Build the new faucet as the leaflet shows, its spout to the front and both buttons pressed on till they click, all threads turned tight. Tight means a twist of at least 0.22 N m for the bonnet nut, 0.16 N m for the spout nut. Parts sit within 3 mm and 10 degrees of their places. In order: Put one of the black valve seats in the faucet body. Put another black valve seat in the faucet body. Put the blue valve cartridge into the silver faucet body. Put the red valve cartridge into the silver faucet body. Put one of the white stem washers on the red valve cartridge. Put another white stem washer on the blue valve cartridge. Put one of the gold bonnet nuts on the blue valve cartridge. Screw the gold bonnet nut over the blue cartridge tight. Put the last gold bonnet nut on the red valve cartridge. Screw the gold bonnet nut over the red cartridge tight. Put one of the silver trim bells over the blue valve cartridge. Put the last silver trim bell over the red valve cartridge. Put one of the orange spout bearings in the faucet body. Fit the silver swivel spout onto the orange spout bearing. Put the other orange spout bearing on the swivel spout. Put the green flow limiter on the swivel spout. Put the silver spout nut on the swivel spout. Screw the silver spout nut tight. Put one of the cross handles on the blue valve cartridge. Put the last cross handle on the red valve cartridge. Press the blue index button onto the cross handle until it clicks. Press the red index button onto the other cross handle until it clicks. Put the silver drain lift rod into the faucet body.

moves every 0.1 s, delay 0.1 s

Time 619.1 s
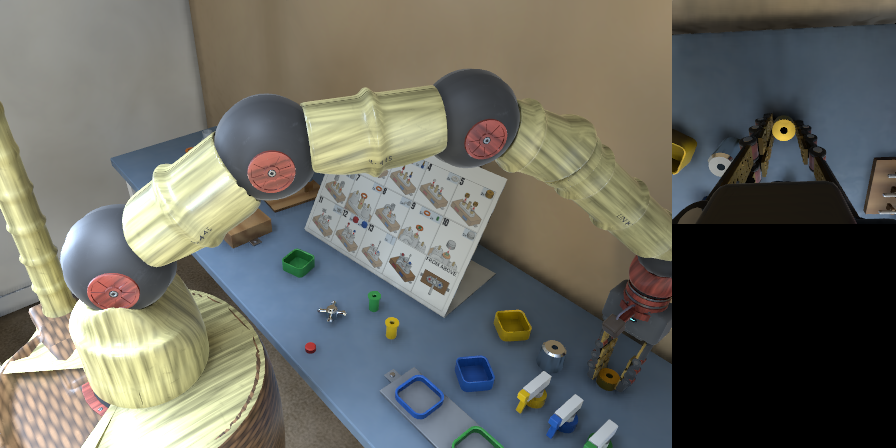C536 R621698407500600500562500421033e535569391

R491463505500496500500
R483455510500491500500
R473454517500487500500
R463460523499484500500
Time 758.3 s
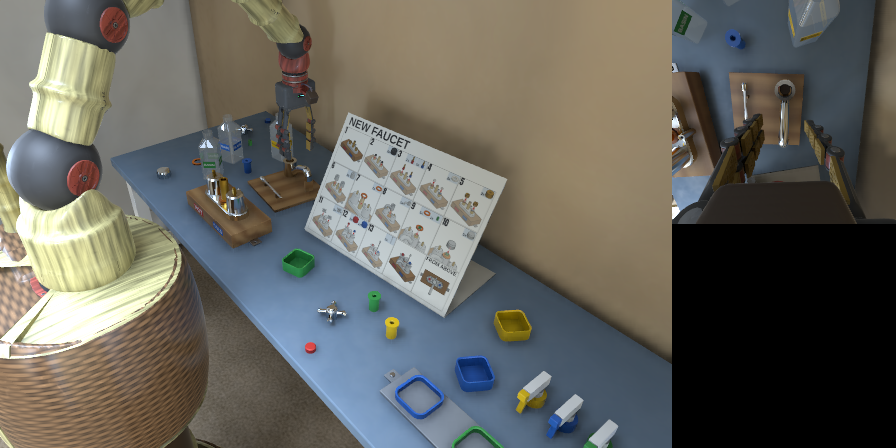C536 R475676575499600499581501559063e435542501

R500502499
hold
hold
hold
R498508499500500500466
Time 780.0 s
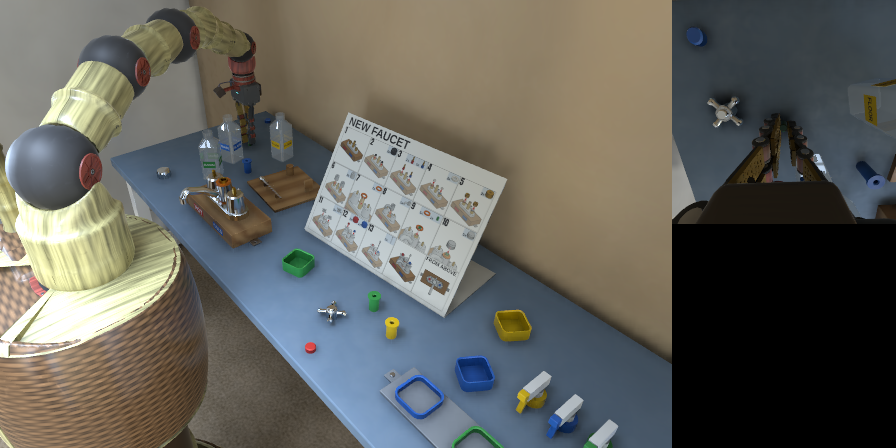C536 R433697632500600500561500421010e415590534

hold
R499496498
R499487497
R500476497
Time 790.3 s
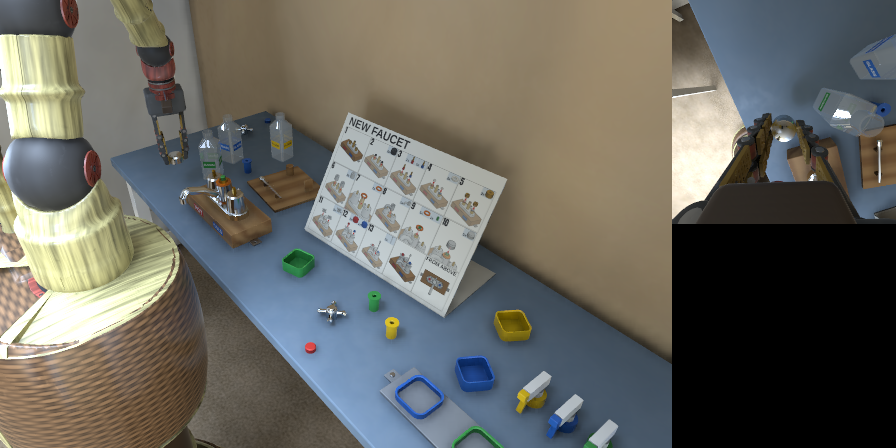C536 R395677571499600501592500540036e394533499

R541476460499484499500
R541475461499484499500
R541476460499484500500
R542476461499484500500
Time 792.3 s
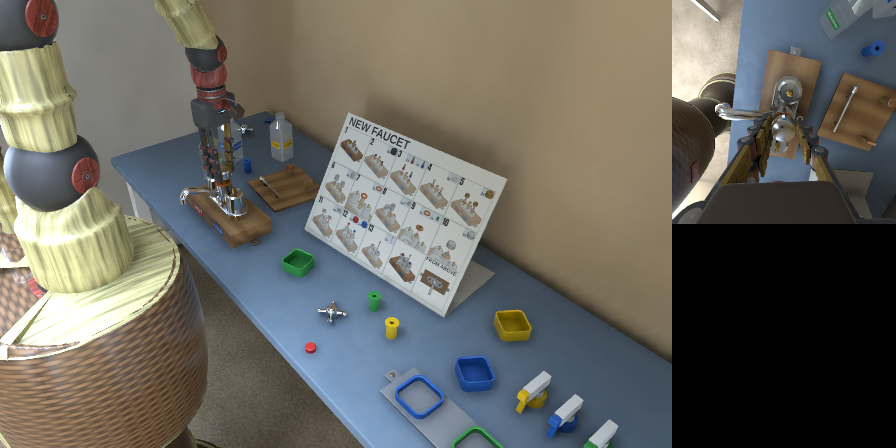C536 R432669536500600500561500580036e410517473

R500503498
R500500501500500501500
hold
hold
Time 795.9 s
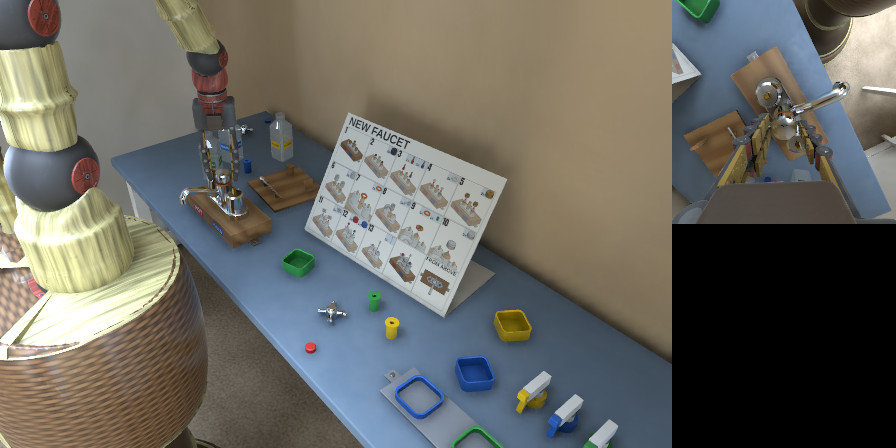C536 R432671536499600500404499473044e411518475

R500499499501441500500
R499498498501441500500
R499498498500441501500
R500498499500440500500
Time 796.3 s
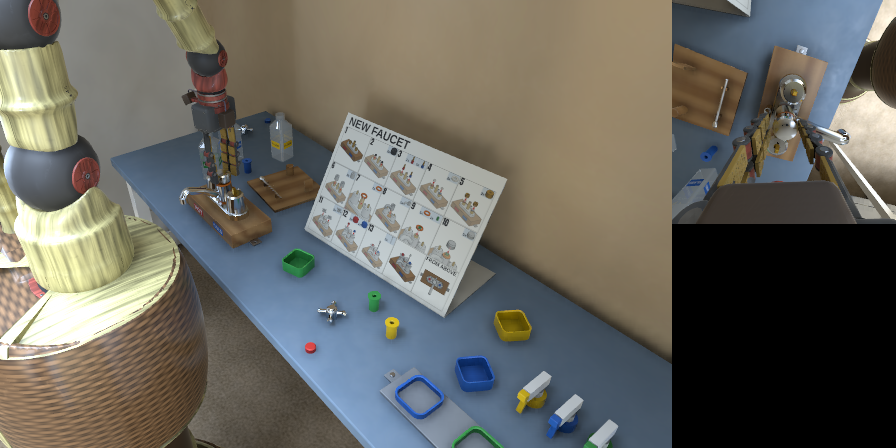C536 R432671536500600500454500411044e411518474

R501499499500441500500
R500499499500441500500
R500498498500441501500
R500498499501441501500
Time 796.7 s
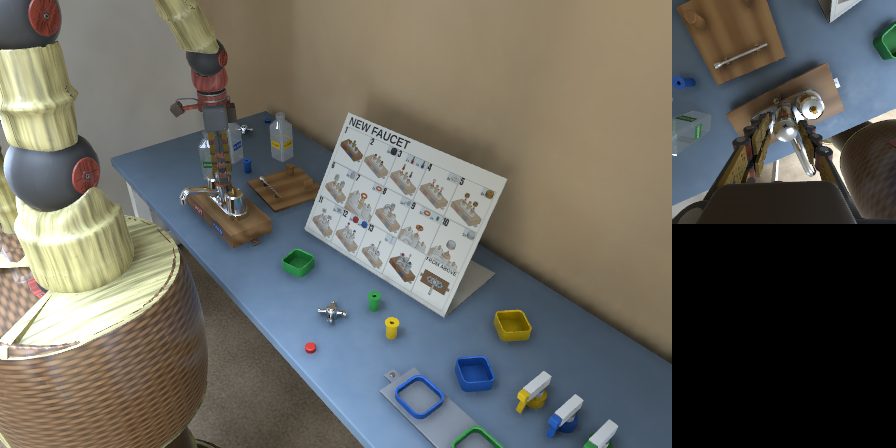C536 R432671536500600499534500406044e411518475

R500498498501441501500
R500499498501441500500
R500499498500441500500
R500499499500441500500
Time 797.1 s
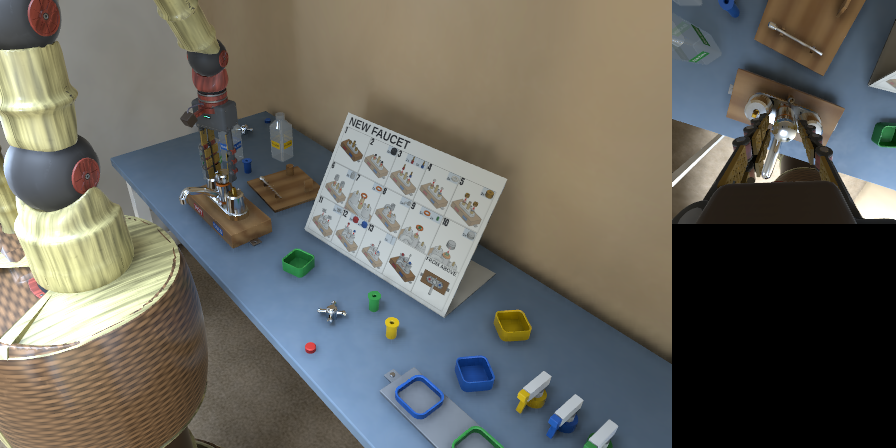C536 R432671536499600500592501460044e411518474

R500498499500440500500
R500498499501440500500
R499498499501441500500
R499498498501441500500
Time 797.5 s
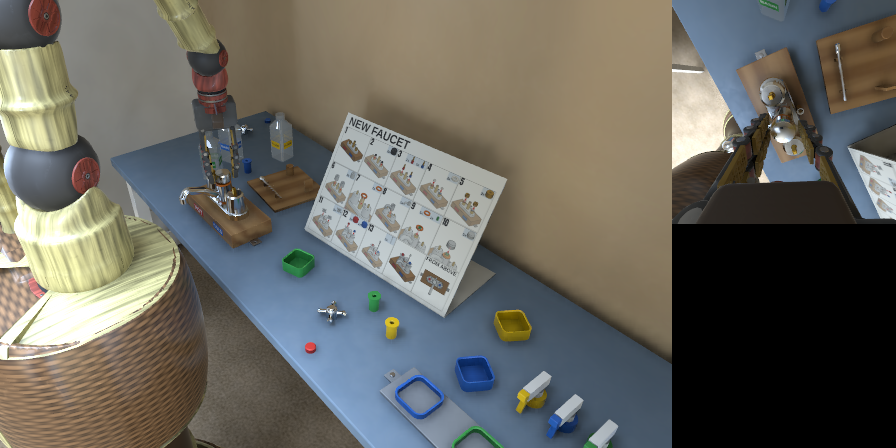C536 R432671536499600500591501541044e411518475

R500498498500441500500
R500498499500441500500
R500499499500441500500
R500499499501441501500
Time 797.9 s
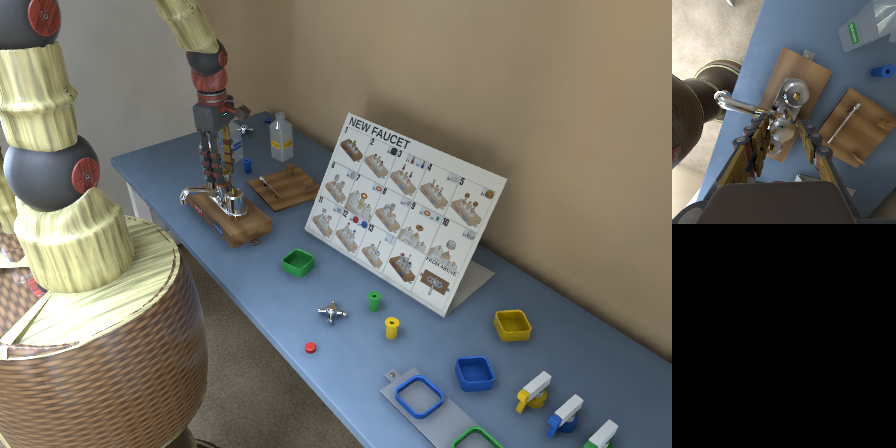C536 R432671536500600500532501595044e411518475

R500499498501441501500
R500498498501441500500
R500498498500441500500
R500498499500444500500
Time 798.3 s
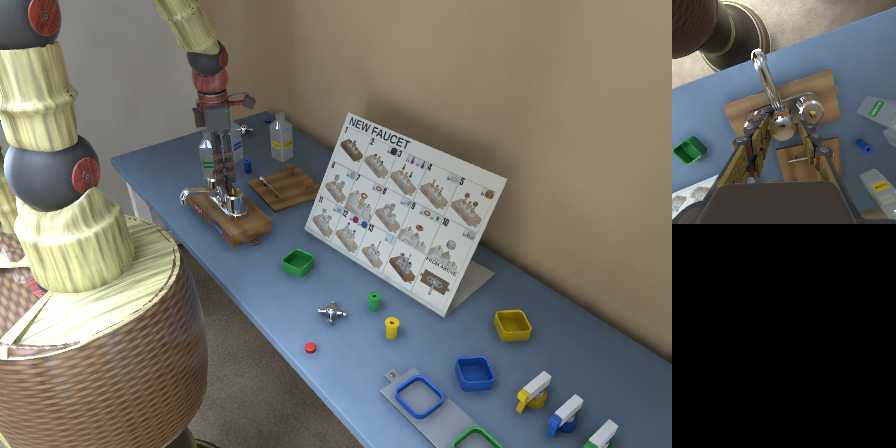C536 R432671536499600500453500588044e411518474

R500498499500463500500
hold
hold
R500499499501500500460
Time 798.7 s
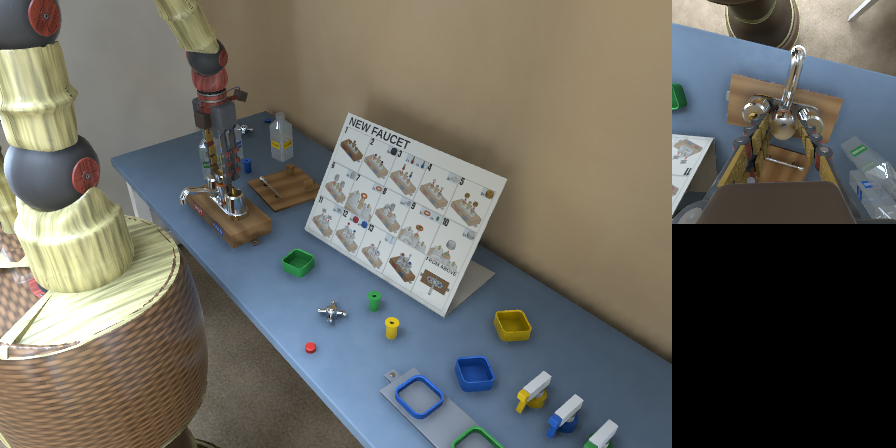C536 R432671536500600499420500560044e411518475

R500499499500500500460
R500498499500500500460
R499498499
R499498498500500500460
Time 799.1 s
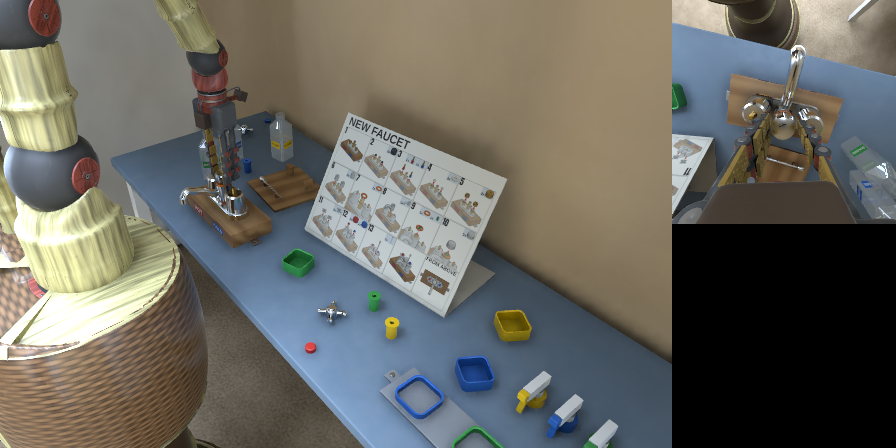C536 R432671536500600500420500560040e411519475

R499498499500501500462
hold
hold
hold
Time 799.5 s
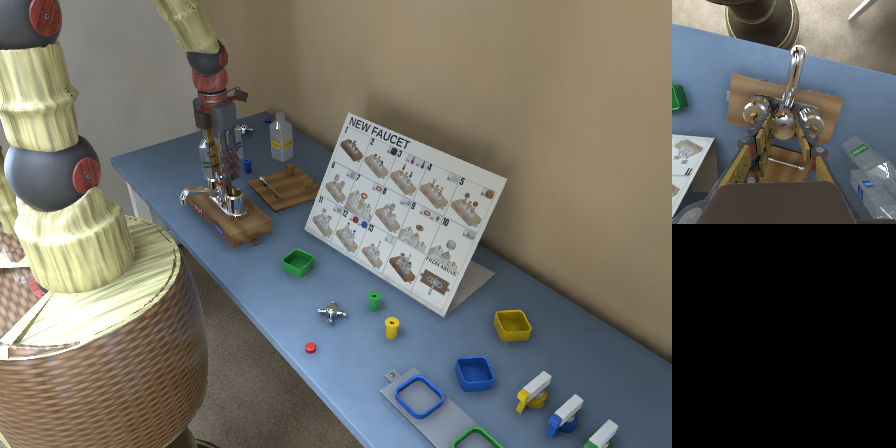C536 R432671536500600499421500561036e411518475

hold
R499498499501523500500
R499498499500545500500
R498498499500558500500
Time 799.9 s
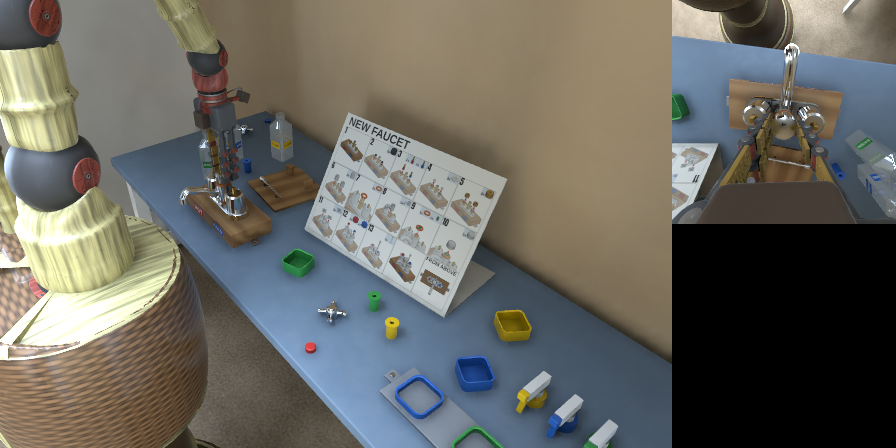C536 R432671536500600500433500575036e411518475

R498498499500560500500
R498498500500560500500
R498498500500560500500
R498498501500560500500
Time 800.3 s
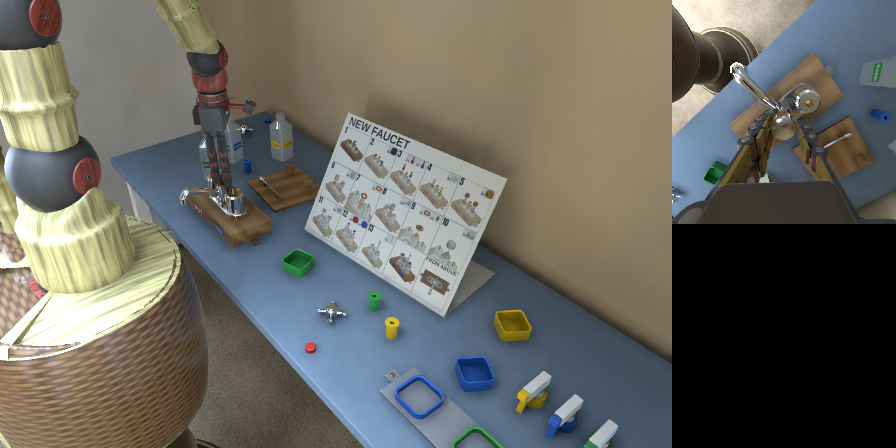C536 R432671535500600500508501600036e411518474

R498498501500560500500
R498498501501560501500
R498498502501560501500
R499498502501560500500
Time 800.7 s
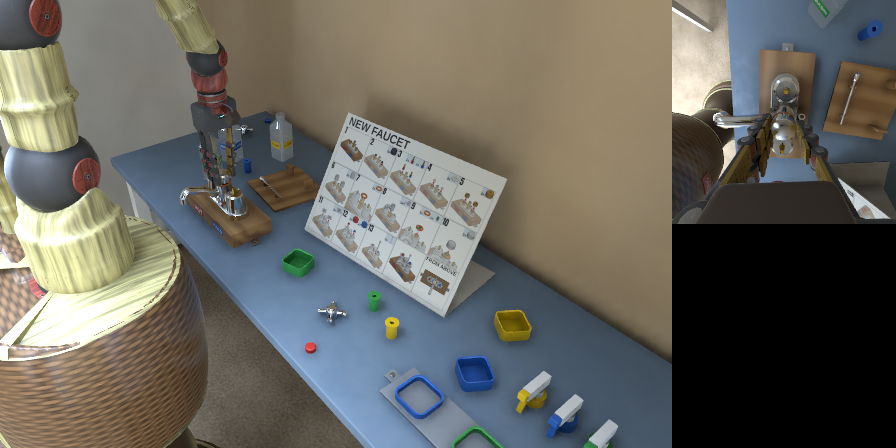C536 R432671535500600499579501562036e411518475

R499498502501560500500
R499498502501560500500
R499498502501560500500
R499498502501560500500
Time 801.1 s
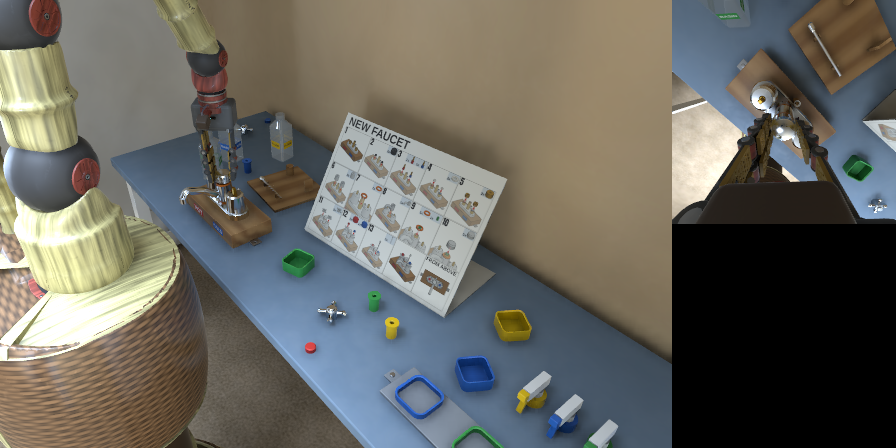C536 R432671535499600499599500485036e411519475

R500498502501560499500
R500498502501560499500
R500498502501560499500
R500498502500560499500
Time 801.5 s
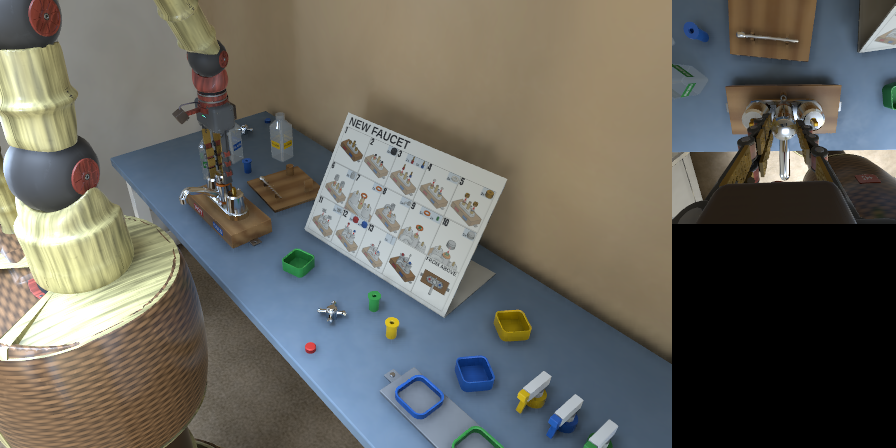C536 R432671535499600499556500417036e411519475

R500498502500560499500
R500498502500560499500
R501497502500560499500
R501497501500560499500
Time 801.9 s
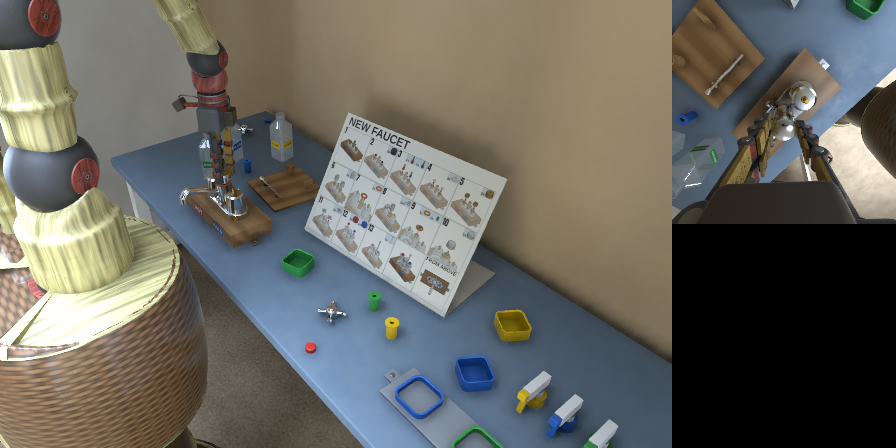C536 R431671535499600500477500403036e411518475

R501497501500560499500
R501497501499560500500
R501497501500560500500
R500497501500560500500
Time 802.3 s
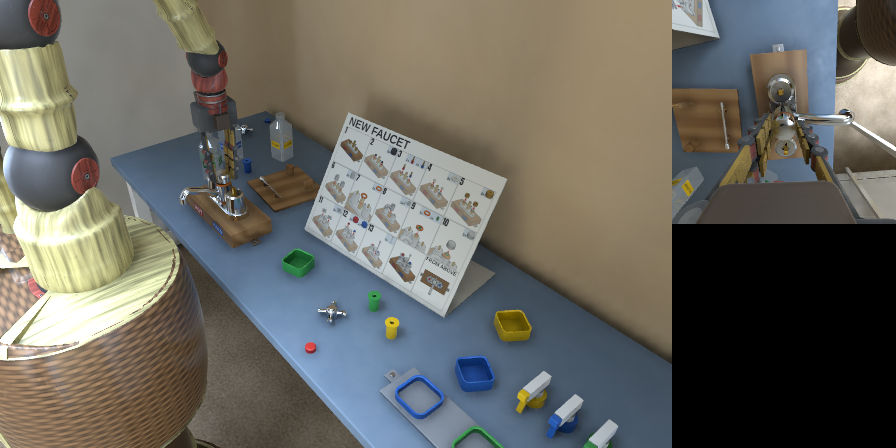C536 R431671535499600500413499451036e411518475

R500497500500556500510
R500497500500537500508
R500497500500516500500
hold
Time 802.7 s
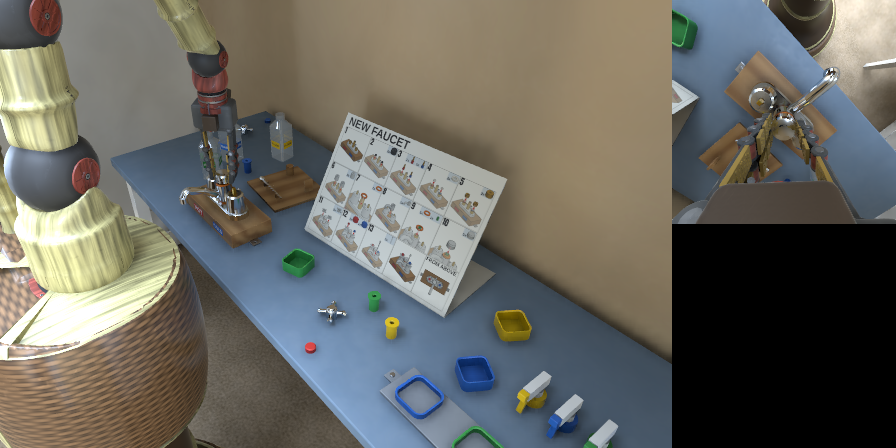C536 R432671535499600500401499511036e411518475

hold
hold
hold
hold
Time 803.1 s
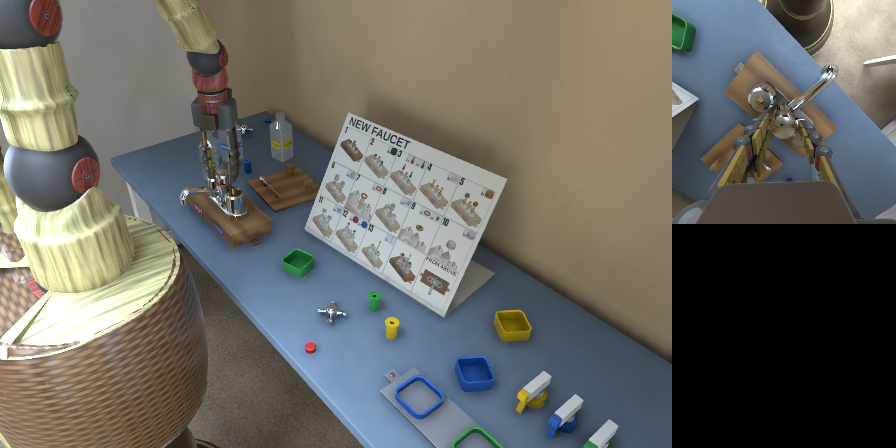C536 R432671536499600500401499512044e411518475

R500498498500496500500
R500498498500477500500
R500498499500456500500
R500499499501444500500
R500499499501441500500
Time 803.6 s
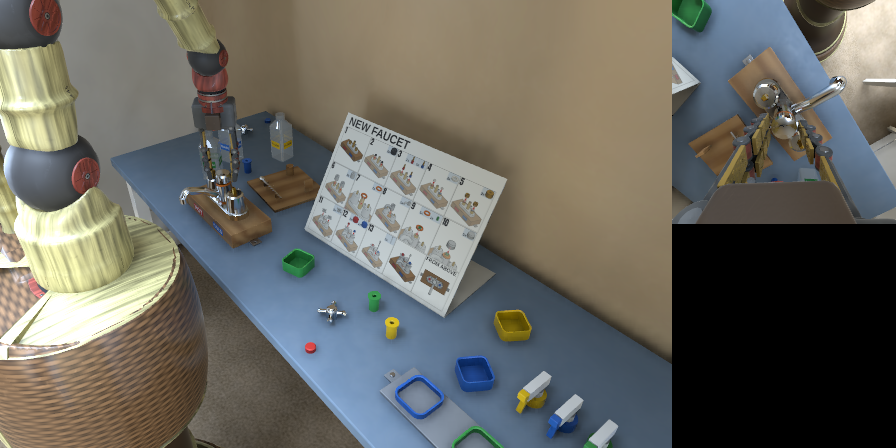C536 R432671536499600499402499483044e411518475

R500498498501441500500
R500498498500441500500
R500498498500441500500
R500499499500441501500
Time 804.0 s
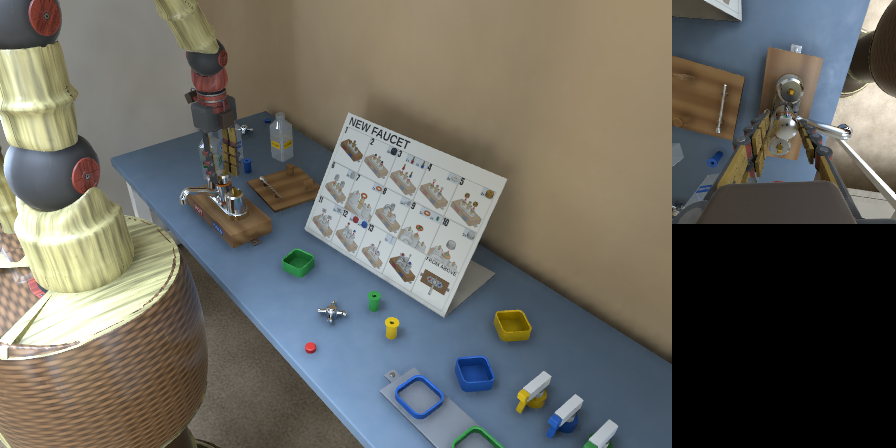C536 R432671536500600500445500416044e411518475

R500498499500441501500
R500499499500441500500
R500498499501440500500
R499498498501441500500
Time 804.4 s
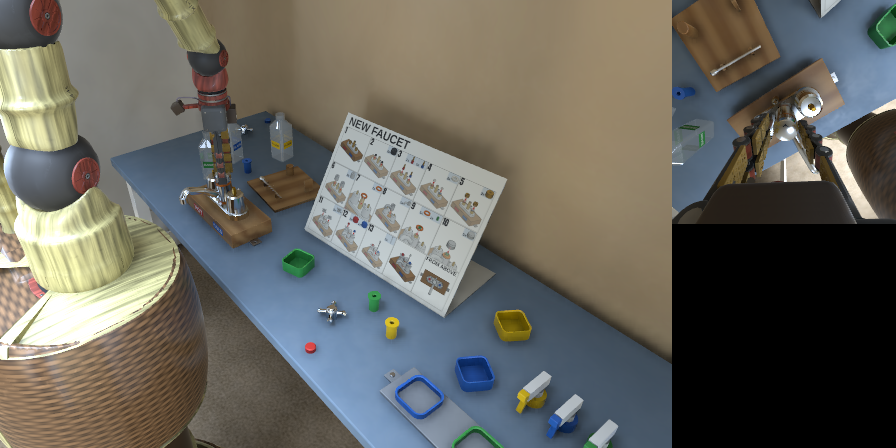C536 R432671536499600499524500403044e411518475

R500498498500441501500
R500499498500441500500
R500499499500441500500
R500498499501441500500
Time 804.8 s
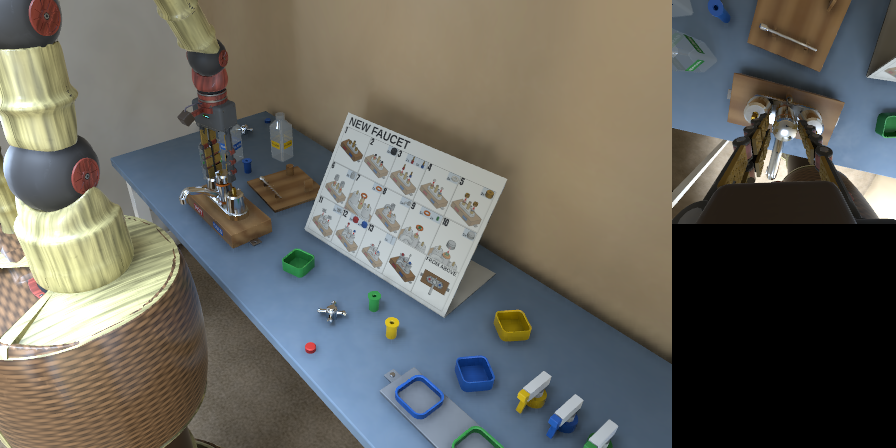C536 R432671536499600500588500452044e411518475

R500498499501441501500
R500498498500441501500
R500499498500440500500
R500498499501440500500
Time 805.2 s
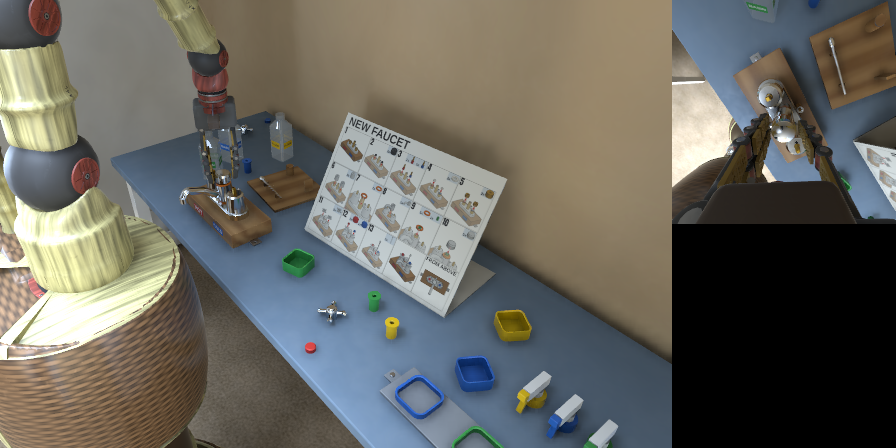C536 R432671536499600500595501531044e411518475

R499498499501441500500
R500498499501441500500
R500499498500441500500
R500499499500441500500
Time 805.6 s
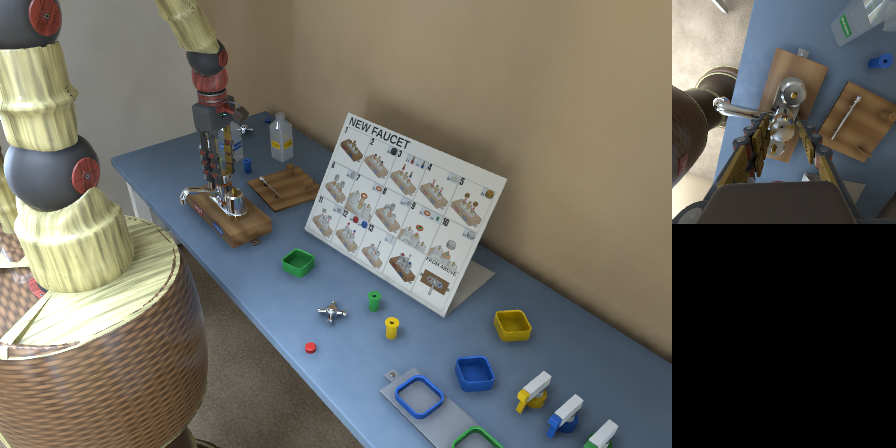C536 R432671536499600500541500591044e411518475

R499498499501441500500
R500498499501441500500
R500498498500441500500
R500498498500444500500
